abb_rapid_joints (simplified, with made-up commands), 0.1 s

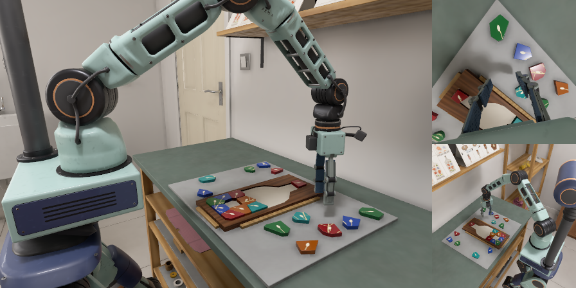R joints 25 52 17 84 -20 46 31, 592 -142 72, 2 -2 -100, -52 -85 0, 65. Torso joints 346. Base. Camera -7 -606 419, 46 84 -27, 87 -49 -3
MoveAbsJ [24.9,51.8,16.9,84.1,-19.8,45.5,31.0], v10, fine, tool0;
g_MoveTo 64.7;
Set_torso [346.0];
Set_base [0.0,0.0,0.0];

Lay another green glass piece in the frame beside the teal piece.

MoveAbsJ [28.5,59.6,21.5,70.0,-23.6,51.8,10.5], v600, fine, tool0;
Set_base [-0.1,-0.1,0.0];
